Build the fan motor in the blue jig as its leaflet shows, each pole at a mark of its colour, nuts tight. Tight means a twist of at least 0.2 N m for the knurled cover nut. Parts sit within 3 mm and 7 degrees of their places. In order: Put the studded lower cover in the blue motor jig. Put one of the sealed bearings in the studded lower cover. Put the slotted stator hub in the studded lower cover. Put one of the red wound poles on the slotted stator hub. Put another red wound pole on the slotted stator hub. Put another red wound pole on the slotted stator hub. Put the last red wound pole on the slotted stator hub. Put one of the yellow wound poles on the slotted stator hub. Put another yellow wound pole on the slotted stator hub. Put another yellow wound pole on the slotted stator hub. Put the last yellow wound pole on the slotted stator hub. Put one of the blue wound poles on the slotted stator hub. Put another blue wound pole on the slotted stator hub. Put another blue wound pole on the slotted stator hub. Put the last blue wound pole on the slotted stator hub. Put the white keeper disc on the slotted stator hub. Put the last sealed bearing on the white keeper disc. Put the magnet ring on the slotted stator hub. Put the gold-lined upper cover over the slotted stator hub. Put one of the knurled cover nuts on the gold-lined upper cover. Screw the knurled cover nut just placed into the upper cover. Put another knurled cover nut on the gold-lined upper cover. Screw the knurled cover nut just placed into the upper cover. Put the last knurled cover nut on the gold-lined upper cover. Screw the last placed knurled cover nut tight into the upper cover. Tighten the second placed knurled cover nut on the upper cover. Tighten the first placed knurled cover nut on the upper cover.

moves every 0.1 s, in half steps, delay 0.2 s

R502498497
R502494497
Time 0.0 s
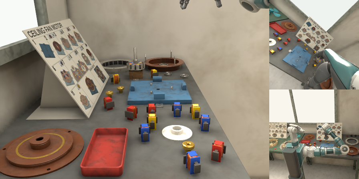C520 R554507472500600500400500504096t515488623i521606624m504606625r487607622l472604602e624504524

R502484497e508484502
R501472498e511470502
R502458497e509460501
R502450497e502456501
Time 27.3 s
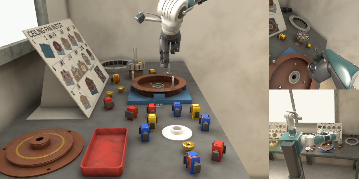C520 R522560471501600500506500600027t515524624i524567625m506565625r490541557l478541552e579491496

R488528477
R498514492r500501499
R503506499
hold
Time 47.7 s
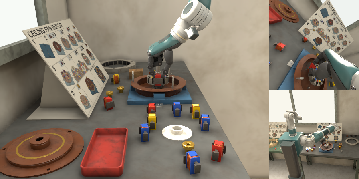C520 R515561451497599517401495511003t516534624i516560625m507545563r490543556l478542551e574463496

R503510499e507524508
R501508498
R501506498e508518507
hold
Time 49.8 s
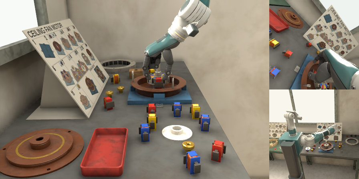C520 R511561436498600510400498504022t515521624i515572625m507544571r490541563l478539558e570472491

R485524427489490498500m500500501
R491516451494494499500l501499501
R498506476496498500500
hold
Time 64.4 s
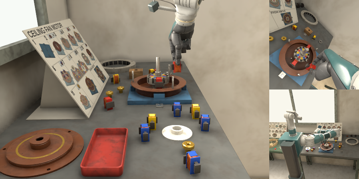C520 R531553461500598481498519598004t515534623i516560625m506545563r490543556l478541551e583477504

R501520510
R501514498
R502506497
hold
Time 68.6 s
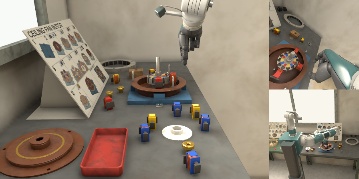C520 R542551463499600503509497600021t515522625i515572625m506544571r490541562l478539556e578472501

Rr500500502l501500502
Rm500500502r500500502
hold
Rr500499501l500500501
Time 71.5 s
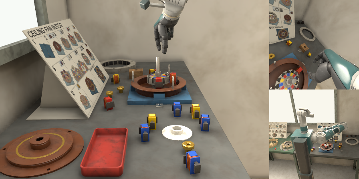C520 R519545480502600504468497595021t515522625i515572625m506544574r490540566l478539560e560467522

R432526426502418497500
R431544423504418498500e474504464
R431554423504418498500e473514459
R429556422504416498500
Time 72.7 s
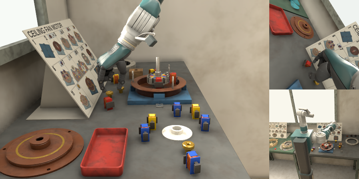C520 R475567436493598516411501455021t515522625i515572625m506544574r490540566l478539560e544472494

hold
hold
hold
hold
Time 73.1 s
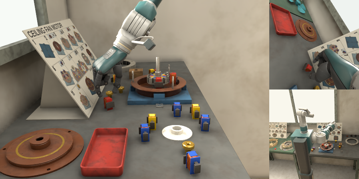C520 R473568434491598515415500448021t515522625i515572625m506544574r490540566l478539560e543473491

R501512498t501506500i500496500
R501522498500498500500
R504526498t500506500i500496500
R504522498t500505500i500496500
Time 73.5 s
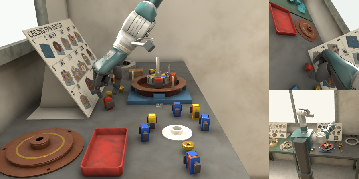C520 R473571434491598515415500447016t515526625i515569625m506544574r490540566l478539560e543475490

R504514498t500505500i500496500
Rt500505500i500496500
Rt500505500i500496500
Rt500505499i500496500
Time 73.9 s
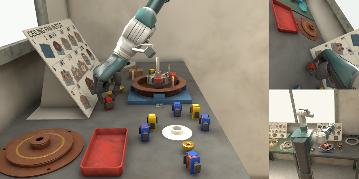C520 R473574434491598515415500447009t515531625i516566625m506544574r490540566l478539560e543477490

Rt500500499i500498500
Rt501516494i502486495m500499499r500500499l501500499
Rt503531487i505471487m500500497r500500497l501500497
R503498499500502500500t506541478i508462478
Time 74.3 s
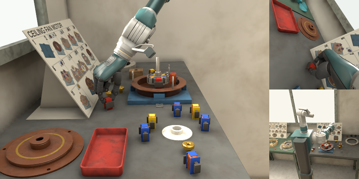C520 R473574434491598515415500447005t515534624i516563625m506544574r490540566l479539560e543477490

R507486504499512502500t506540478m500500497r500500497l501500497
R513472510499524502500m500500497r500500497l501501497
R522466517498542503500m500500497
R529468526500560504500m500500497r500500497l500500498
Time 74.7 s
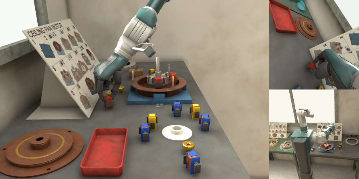C520 R474571435492599515411499454002t515536624i515562625m506544570r490540562l479539556e544477492

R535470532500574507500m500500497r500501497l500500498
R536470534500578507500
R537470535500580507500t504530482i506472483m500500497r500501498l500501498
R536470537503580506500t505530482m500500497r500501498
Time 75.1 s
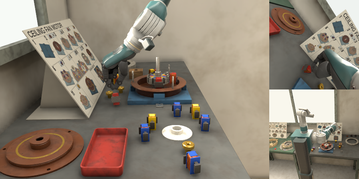C520 R481565442495598517400494502000t516545621i517553622m506544567r490541558l479540553e545477496

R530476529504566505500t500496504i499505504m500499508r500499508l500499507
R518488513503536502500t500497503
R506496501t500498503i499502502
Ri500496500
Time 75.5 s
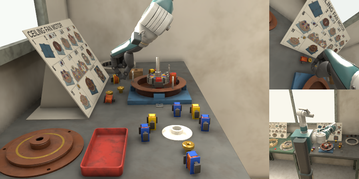C520 R486560448499598519410490543000t515544623i516556624m507543569r490540561l479539556e544478494

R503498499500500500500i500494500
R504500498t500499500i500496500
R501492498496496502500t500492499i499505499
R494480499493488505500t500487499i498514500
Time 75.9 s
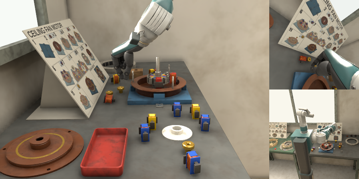C520 R487560448499598519411490545000t515541625i516555626m507543574r490540566l478539560e544478494

R486484504482476508500t500483500i498518500
R479504504473464510500t500481500i499519499
R473522507464454511500t500484500i500514499
R466532506456446509500
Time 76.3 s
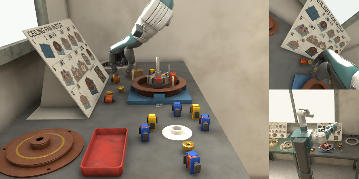C520 R483558448492599507406490531018t515524625i515571626m507543574r490540566l478539560e548476502

R465536508455446506500
R468538507459452504500
R475538504467462502500
R481538501474472501500
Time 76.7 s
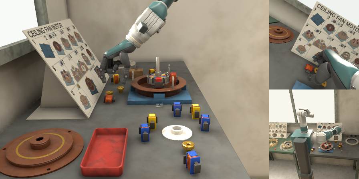C520 R476565449491596474400490498032t515515624i515579625m507543574r490540566l478539560e555481513

R488528500484482500500
hold
hold
hold
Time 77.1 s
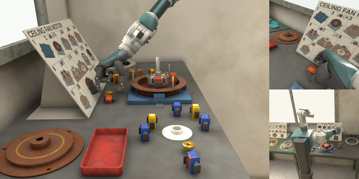C520 R473571448496592461402490485032t515514624i515579625m507543574r490540566l478539560e553481510

hold
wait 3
R502502497
R502506497
R502510497
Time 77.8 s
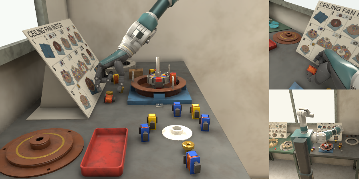C520 R473571449496592461402490486032t515514624i515579625m507543574r490540566l478539560e553481510

R503512499501500503500
R504512498
R503510499
R501510498
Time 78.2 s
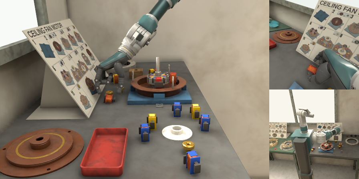C520 R473573448495592462402489486032t515514624i515579625m507543574r490540566l478539560e553483510

R502510497
R502512497
R504510498
R504510498
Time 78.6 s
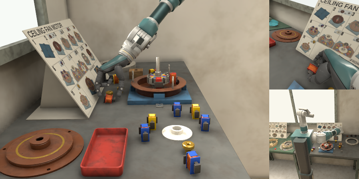C520 R473576449495592462402489486032t515514624i515579625m507543574r490540566l478539560e553486510

R501510498500500500500
R501510498
hold
R504500498
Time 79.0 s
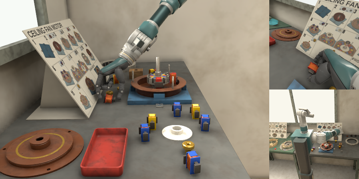C520 R472578449495592462402489486032t515514624i515579625m507543574r490540566l478539560e553488508

hold
hold
Rt500506500i500495500
hold
Rt500506500i500495500
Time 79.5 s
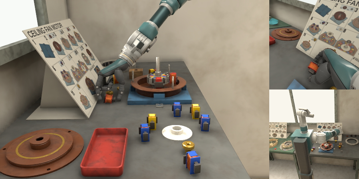C520 R472579448495592462402489486031t515515624i515579625m507543574r490540566l478539560e553488508

Rt500504500i500495500
Rt500503500i500495500
Rt500503500i500495500
Ri501496499
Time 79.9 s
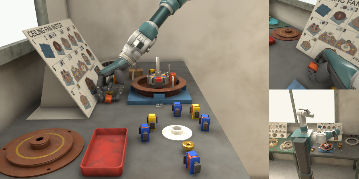C520 R472579448495592462402489486022t515521624i515572625m507543574r490540566l478539560e553488508

R504496498t501512498i502489498m500500498r500501498l500501498
R505482496503500499500t502520495i503482495m500500497r500500497l501500497
R506468494507500500500t502521495i502481495m500500497l501501497
R507464488515500502500t502522494i502479494m500500497r500500497l501501497
R511472481522500501500m500500497r500500497
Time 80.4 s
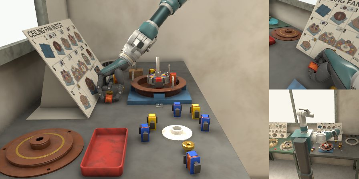C520 R473577448495593463402489485019t515523624i516571625m507543572r490540564l479539557e553486509

R516482472532500500500m500500497r500500497l500500498e477464473
R519492467540498498500m500500497r500500497l500500498e467462453
R519496463547498499500e465468441
R521500464549500498500m500500497r500501497l500501498e465472429
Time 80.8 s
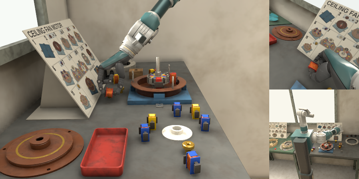C520 R475572445495598480402492484019t515523624i515571625m507543568r490540560l479540555e549479505

R521500464551500499500
R520500465551500499500
R520498465549500498500m500501498r499501499l500501498e479506421
R521500464549500498500e485530422
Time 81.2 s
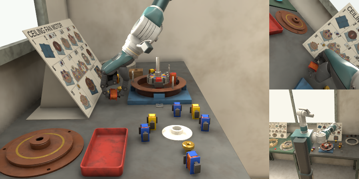C520 R479572439496599516402499482019t515523624i515571625m507543565r490541557l479541552e542474489

R521504464549500498500e493546424
R519504463548498500500m500501499r500501499e497552420
R521504464548498500500e501544410
R520504465550500501500e508544406
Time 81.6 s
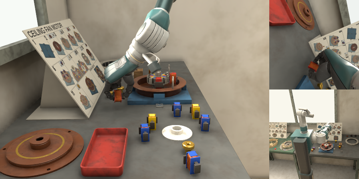C520 R482572434497589545402506483019t515523624i515571625m507544563r490542557l478542551e540479477

R519504467548500500500e515554409
R518504469544500500500e524562422
R517502475535500499500e525556436
R513502482526500499500e524542454
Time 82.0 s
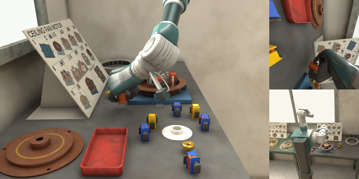C520 R486573427497566575402513486020t515523624i515571625m507545563r490542556l478542551e543492455

R507500492513498501500e513526477
R504500498506498501500e505510491
hold
hold
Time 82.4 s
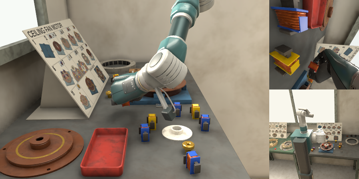C520 R488573425498553585402515488020t515523624i515571625m507545563r490542556l478542551e546498450

hold
hold
R502500501
hold
R502500501
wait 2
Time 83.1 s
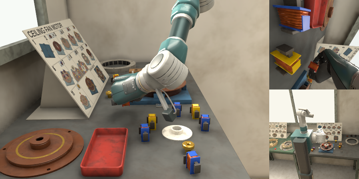C520 R488573425497552585402515488020t515523624i515571625m507545563r490542556l478542551e546498449

R503502499
R503506499502500504500
R505510499504500505500
R505510499504500505500
R504510500504500505500e512524491
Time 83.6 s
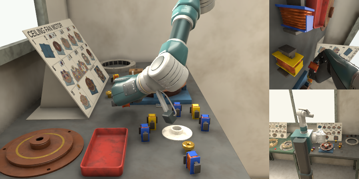C520 R489574425497552586402514488020t515523624i515571625m507545563r490542556l478542551e546499449

R503512499
R503512499502500501500
R503510499
R503506499e508516498
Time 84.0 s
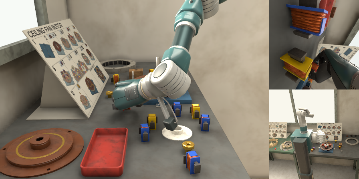C520 R489577425496549587401512488020t515523624i515571625m507545563r490542556l478542551e549503447

R503504499e508518502
R502504501e506516501
R502504501e505510499
Re504506498
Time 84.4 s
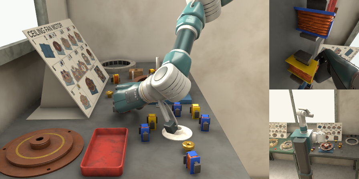C520 R489578425496549587401512488020t515523624i515571625m507545563r490542556l478542551e550506447

R503500499
hold
hold
Rt501515497i502485497r500501500
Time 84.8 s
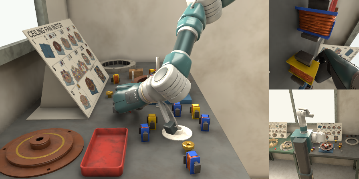C520 R489578425496549587401512488020t515523624i515571625m507545563r490542556l478542551e551506447

Rt501504499i501496499r500501500
Rt500499500i500501500r500499500
Rt500499500i500501500r500499500
Rt500498500i500501500
Rt500498500i500502500
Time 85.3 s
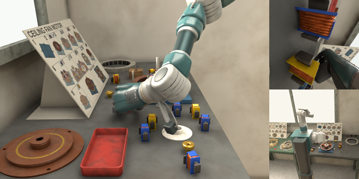C520 R489578425496549587401512488023t515521624i515573625m507545563r490542556l478542551e551506447

Rt500493500i500506500m500499502r500500502l500499501
Ri500506500m500499506r500500504l500499503
Ri500504500r500499503l501498506
Rm500500506r500499506l500499504
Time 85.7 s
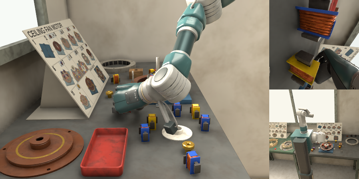C520 R489579425496549587401512488028t515517624i515577625m507545564r490542557l478541551e551506447

Rm500500506r500499505
Rl500500502
Rr500500502
Rr500500502
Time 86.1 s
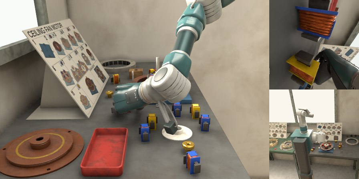C520 R489579425496549587401512488032t515514624i515579625m507544573r490540564l478540556e551506447

Rm500500501l500500502
R503498499
R503490499
R502478501l501500501e495498513
R502468501l501499501e495500520
R502464501e495500520
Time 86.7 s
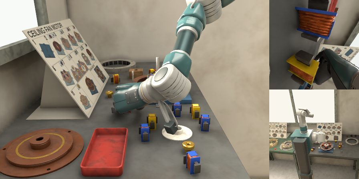C520 R489577425495549587401512488033t515514624i515579625m507544574r490540566l478540559e550506448

R503464499e494498518
R502470501e496498514
hold
R501494498
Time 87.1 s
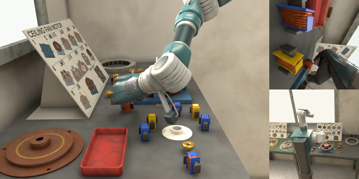C520 R489570425496549587401512488033t515514624i515579625m507544574r490540566l479539560e549505453

hold
R503498499
hold
hold
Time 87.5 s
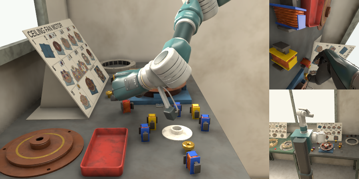C520 R489569425496549587401512488033t515514624i515579625m507544574r490540566l479539560e549505453

R500480500t500503500i500497500
R500464500t500505500i500495500
R502470501
R504488500t500504500i500495500
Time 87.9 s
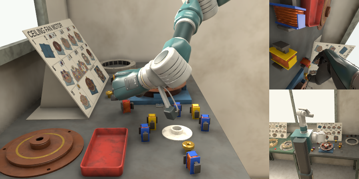C520 R489566425495549587401512488031t515515624i515578625m507544574r490540566l479539560e548503454

Rt500504500
Rt500501500i500498500
Rt500501500i500499500 B501501500
Rt500503500i500496500 B505508500
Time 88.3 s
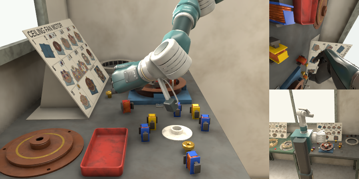C520 R489564425496549587401512488023t515520624i515572625m507544574r490540566l479539560e547502455

R501500498t501511498i502488498m500500498r500500498l500501498 B513519500
Rt500502500i500498500m499500500r499500500l500500499 B519528499
Rt500498500i500503500r500500501l500500501 B520528500
Ri499507501m500500501r500500501l500500501 B513518500
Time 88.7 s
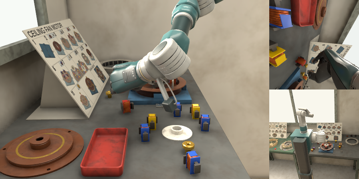C520 R487564423495550587401512488017t515524624i515568625m507544574r490540566l479539559e545502452

hold
hold
hold
hold
